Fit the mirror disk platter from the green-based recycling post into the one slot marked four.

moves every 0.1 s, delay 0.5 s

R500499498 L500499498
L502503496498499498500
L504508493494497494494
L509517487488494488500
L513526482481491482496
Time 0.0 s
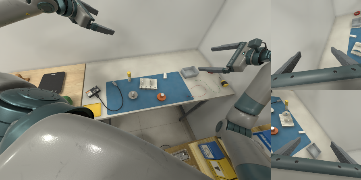C558 R599598362460562567557460571128e605621267 L459563393544557569561538430128e352541314

R501499499 L518533477476488478500
L520538474472486476496
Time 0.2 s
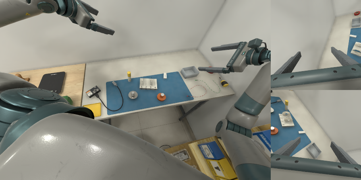C558 R599598362460562567557460571128e605621267 L459563393544557569561537430128e352541314

L521540471469484476500
L521541470468483476496
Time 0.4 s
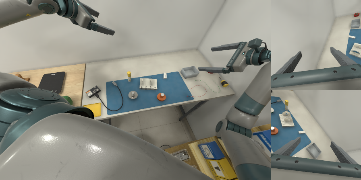C558 R598598362460562567557460572128e605621267 L459565392545558568564533430122e352541314

L521541469467482477500
L521541469466482478496
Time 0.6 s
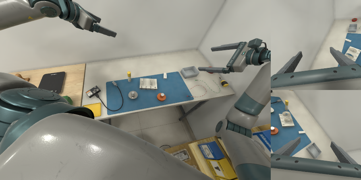C558 R598598362460562567557460572128e605621267 L461569389547561564570518431118e352541314

R500499498 L521541468465482480500
L521541468464482482495
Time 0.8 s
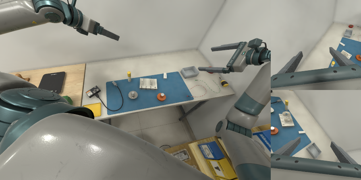C558 R599598362460562567557460572128e605621267 L465576386551564558576498435114e352542314

L521540467464481484500
L520540466464481486496
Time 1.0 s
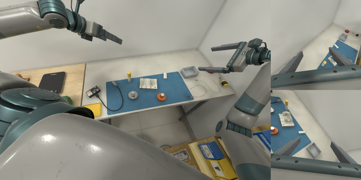C558 R599598362460562567557460572128e605621267 L468582381554567551580477445110e353543315

L520539466464480487500
L519539465463480489496
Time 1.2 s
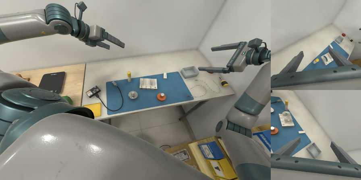C558 R599598362460562567557460572128e605621267 L471589376558569544581457460106e353545316

L519538465462480490500
L518538464462480492496
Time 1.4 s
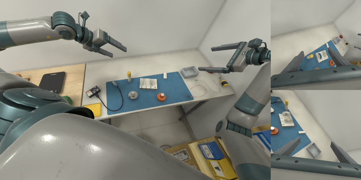C558 R599598362460562567557460572128e605621267 L475596371561571536579443478101e354548318

L518538464462479494500
L518537464461479496496
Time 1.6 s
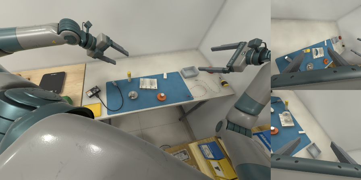C558 R599598362460562567557460572128e605621267 L478603366563573528576435499097e355552319

L518536463461480497500
L517535463461480499496
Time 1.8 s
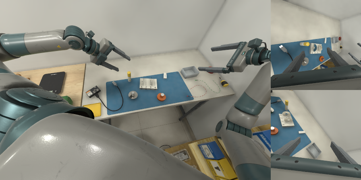C558 R598598362460562567557460572128e605621267 L481609361565574520570432522093e356557321

L517534463462480501500
L516533464463481502500
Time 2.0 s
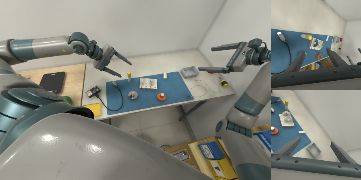C558 R598598362460562567557460572128e605621267 L483614357566574513565435538089e357562322

L514528468468484503500
L510522474474487503500
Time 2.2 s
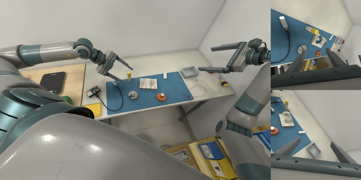C558 R598598362460562567557460572128e605621267 L486620351567574505558444559085e359568323

L507514483483491503500
L504507489490495502497
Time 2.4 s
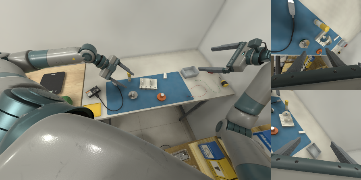C558 R598598362460562567557460572128e605621267 L489627344568573494548462579081e361574324

hold
hold
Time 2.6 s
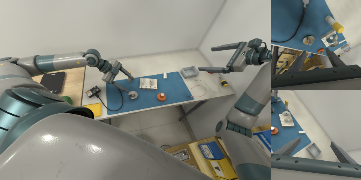C558 R598598362460562567557460572128e605621267 L492633339568572486539480590081e363580325

hold
L500499499
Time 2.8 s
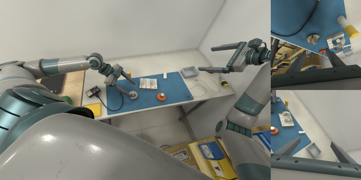C558 R598598362460562567557460572128e605621267 L493636335568571481533494594081e365585325

hold
hold
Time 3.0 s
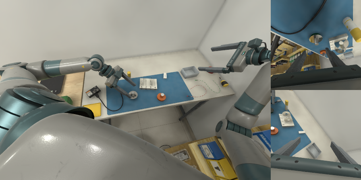C558 R598598362460562567557460572128e605621267 L494638333567571479530500595081e366587325

hold
hold
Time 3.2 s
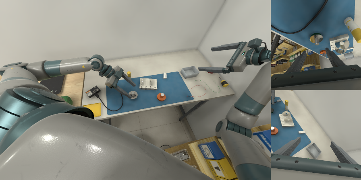C558 R598598362460562567557460572128e605621267 L494638333567571479530500595079e366587325

hold
L500498498
hold
hold
L501499498
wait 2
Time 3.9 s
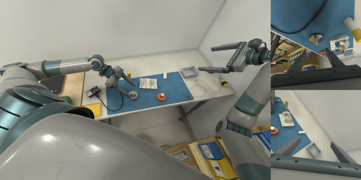C558 R598598362460562567557460572128e605621267 L494638333567571479530500595078e366587325

L501506500
L502514503
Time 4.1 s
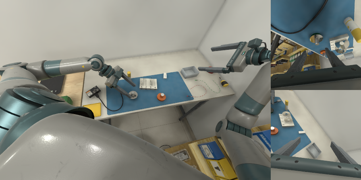C558 R598598362460562567557460572128e605621267 L494637333567571479530500595078e366587325

L502525505
L502532506
L502533504
L501531502
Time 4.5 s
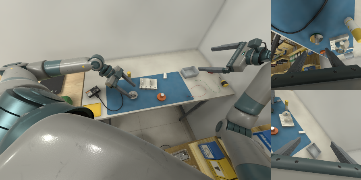C558 R598598362460562567557460572128e605621267 L494637333567571479530500595078e366587325

L500525500501500500500
L500518499
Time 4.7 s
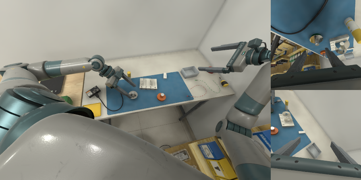C558 R598598362460562567557460572128e605621267 L494639333567571479530500595078e367588325

L500510499
hold
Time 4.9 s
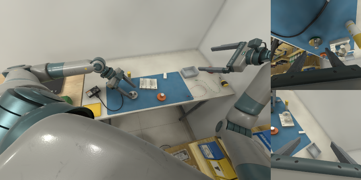C558 R598598362460562567557460572128e605621267 L494644335567571479530500595078e368591324

hold
L501500499500500500494
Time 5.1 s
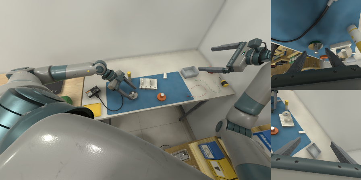C558 R598598362460562567557460572128e605621267 L494649335567571478530501595078e369594323

hold
hold
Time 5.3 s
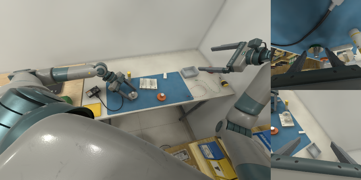C558 R598598362460562567557460572128e605621267 L494653335567571479530500595078e369596322

hold
L500499499500500500483
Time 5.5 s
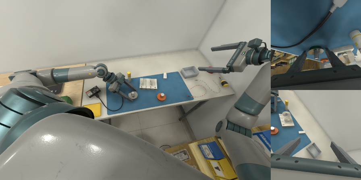C558 R598598362460562567557460572128e605621267 L494654335568571479530500595078e369596322

hold
hold
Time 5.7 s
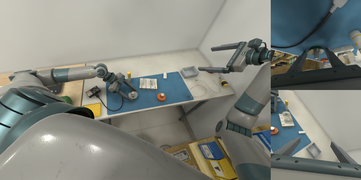C558 R598598362460562567557460572128e605621267 L494654335568571479530500595072e369596322

hold
hold
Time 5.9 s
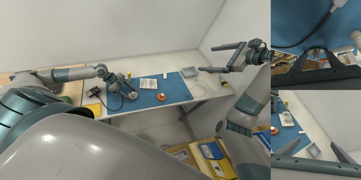C558 R598598362460562567557460572128e605621267 L494654335568571479530500595072e369596322

hold
L500491498
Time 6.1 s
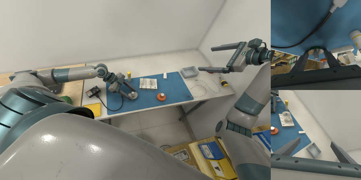C558 R598598362460562567557460572128e605621267 L494654335568571479530500595064e369596322

L500482498
L500473499
L501468499502502500500
L502466500510510497500
L504466500520519494500
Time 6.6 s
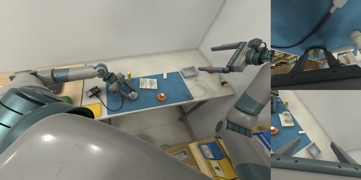C558 R598598362460562567557460572128e605621267 L494654335568571479530500595064e369596322

L507469503528527492500
L511471505534531491500
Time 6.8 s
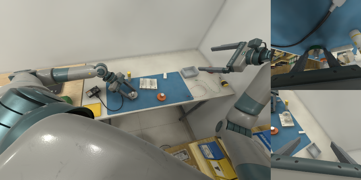C558 R598598362460562567557460572128e605621267 L494652335568571479530500595064e369595322

L516474508536534490500
L520477510538535490500e518507516
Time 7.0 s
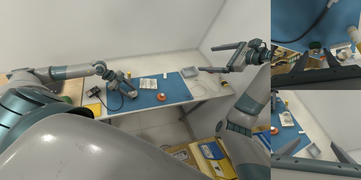C558 R598598362460562567557460572128e605621267 L494648335567571479530500595064e368593323

L524480513538535491500e523510519
L527483515538535491500
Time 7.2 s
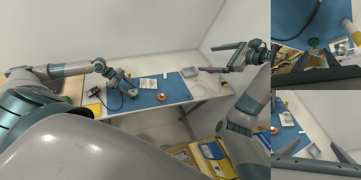C558 R598598362460562567557460572128e605621267 L495642336567571479538491592064e368591325

L530486517538534492500
L532489518538534492500
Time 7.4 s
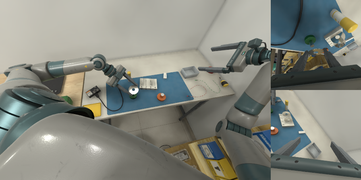C558 R598598362460562567557460572128e605621267 L496638337568571480552473581064e369590326

L533491519538534492500
L534493520539535493500
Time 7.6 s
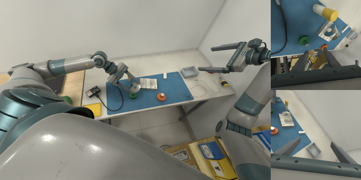C558 R598598362460562567557460572128e605621267 L498635338568571482561459568064e371591328

L534495520539535493500
L534497521539535494500
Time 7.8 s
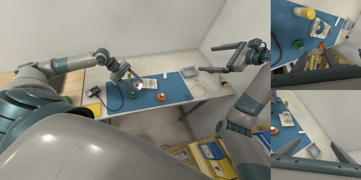C558 R598598362460562567557460572128e605621267 L503631341568571483571441538064e375593331

L534499520539535494500
L533501519539535495500
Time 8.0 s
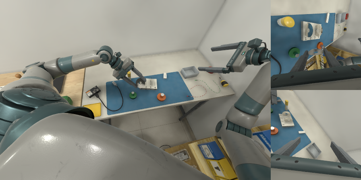C558 R598598362460562567557460572128e605621267 L508630343569571485573432511064e380596334

L531503517539535495500
L528503517539535495500
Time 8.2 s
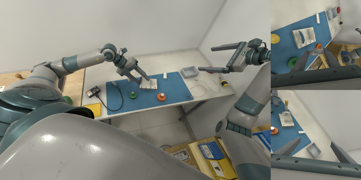C558 R598598362460562567557460572128e605621267 L513629347569571487569430482064e386598337

L525503514538534496500
L521504512536532497500
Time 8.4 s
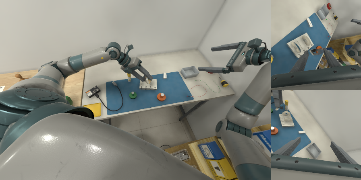C558 R598598362460562567557460572128e605621267 L517628349569571488562432461064e391600340

L516503509530527497500
L511503506524521498500
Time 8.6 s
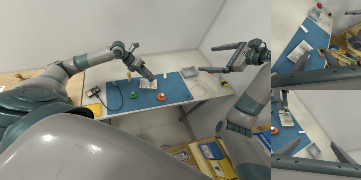C558 R598598362460562567557460572128e605621266 L524628353570571490546445431064e397601343

hold
L503500501508506499500
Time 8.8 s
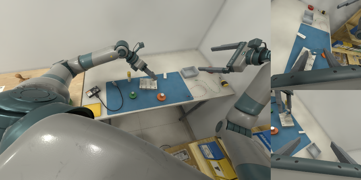C558 R598598362460562567557460572128e605621266 L529629356570571491529460413064e401602345

hold
L500499499501501500500
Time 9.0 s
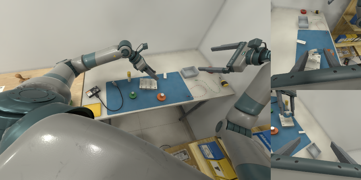C558 R598598362460562567557460572128e605621266 L533630359570571493512479403064e404602347

L500499498
hold
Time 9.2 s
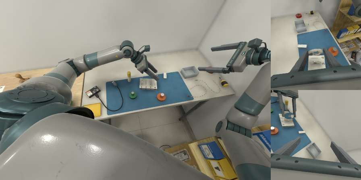C558 R598598362460562567557460572128e605621266 L535630360570571494498494400064e406602348

L500503499
L500510499
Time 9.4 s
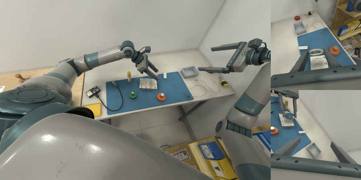C558 R598598362460562567557460572128e605621266 L535631360570571495494499400064e407602348

L500519499
L500527499
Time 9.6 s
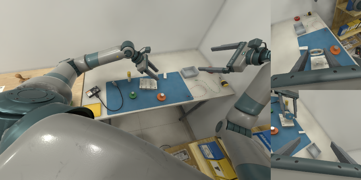C558 R598598362460562567557460572128e605621266 L536631361570571495493500400064e407602348

L500529499
L500528499
L500521499
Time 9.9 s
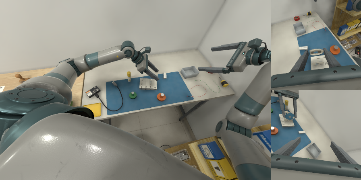C558 R598598362460562567557460572128e605621266 L535631360570571495492500400064e407602348

hold
L500505499500500501500
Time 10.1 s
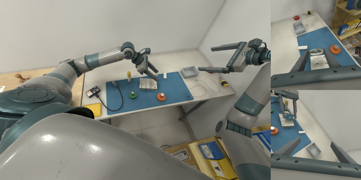C558 R598598362460562567557460572128e605621266 L535634361570571495492500400064e406603347

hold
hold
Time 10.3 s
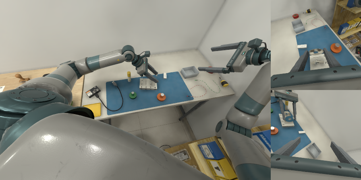C558 R598598362460562567557460572128e605621266 L536638361570571494492500400064e406605346

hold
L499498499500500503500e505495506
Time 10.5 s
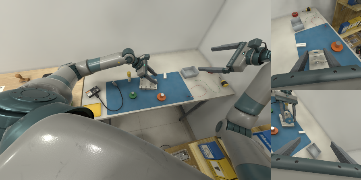C558 R598598362460562567557460572128e605621266 L536642361570571495492500400064e406607345

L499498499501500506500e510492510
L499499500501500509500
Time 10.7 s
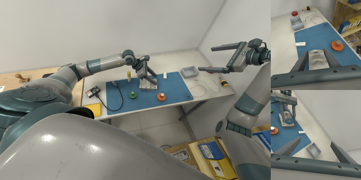C558 R598598362460562567557460572128e605621266 L536644361570571495492500400064e406607344

L500500500501500509500
L500500500501500507500
